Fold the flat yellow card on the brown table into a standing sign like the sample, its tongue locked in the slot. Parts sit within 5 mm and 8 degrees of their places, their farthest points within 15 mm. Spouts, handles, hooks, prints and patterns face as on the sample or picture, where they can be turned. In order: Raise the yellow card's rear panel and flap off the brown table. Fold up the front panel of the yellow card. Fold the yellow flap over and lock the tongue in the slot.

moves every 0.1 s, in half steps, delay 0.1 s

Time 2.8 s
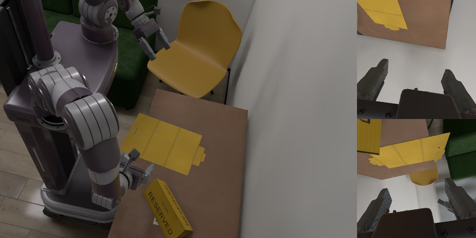C553 R495723374528561574407500536094e473619339 L513709489561561450554513583094e476605517

R498490500e500492500 L498492500e500492500
R500476500e500478500 L500476500e500478500
R500460500e500462502 L500460502e500460498
R498450502e499452504 L498450502e495452495
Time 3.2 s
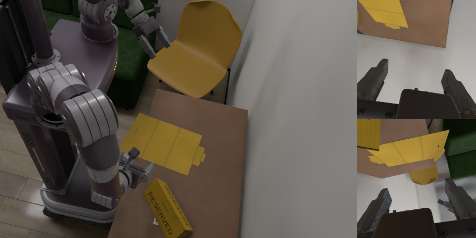C553 R495719374529561574407500536094e473617339 L513705489562561450554513583094e476602517

R498448502e499450504 L498450500e495450495
R498452500e498454502 L498452500e498454498
R498462500e502462498 L498460500e503462504
R500476500e505478493 L498476502e508478511
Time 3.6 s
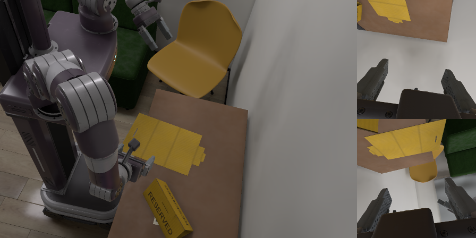C553 R495709374529561574407500536094e473606340 L513694489561561450554513583094e475592515

L500492502
hold
R498500502
hold
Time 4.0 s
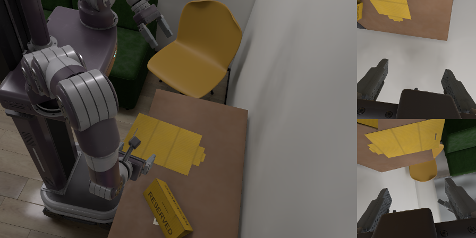C553 R495707374528561574407500536094e473604339 L513693489561561450554513583094e476589517

L498498500
R498498502498496498500 L498500498504506499500
R499498504498490498500 L495504497510518497500
R501500508493480497500 L491508495519540491500
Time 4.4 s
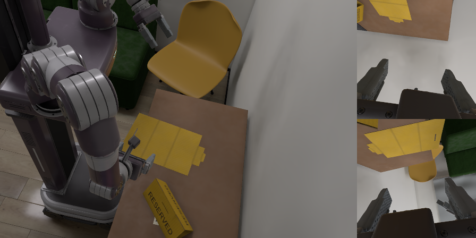C553 R495707375527562574406501534094e474604339 L513693489560562449557511581094e476589516

R502502514489468493500 L485514492531568488500
R503504518486460490500 L480520491536584485500
R501504518484456490500 L481522493538590482500
R500504516484454490496 L481520493538592482500
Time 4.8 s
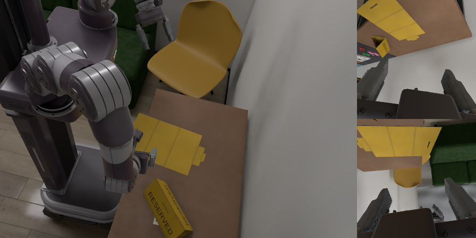C553 R495708377513566574401508510094e478602343 L510697486537570439590489543094e479588515

R500504516486454490500 L479520495536592481500
R500504516488456490500 L479520497532592481500
R500504516488456490500 L482520499530594482500
R502504516490454489500 L482520499526594482500
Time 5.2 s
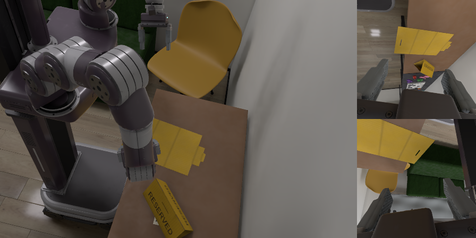C553 R495710381494573568404515475090e485601351 L506701485506583445592474471094e486587508

R502506516490454489500 L482520501523594480500
R502506516490456489496 L484522502522596481500
R502506516490456489500 L484522502518596483500
R502506516492454489500 L484522502514596486500
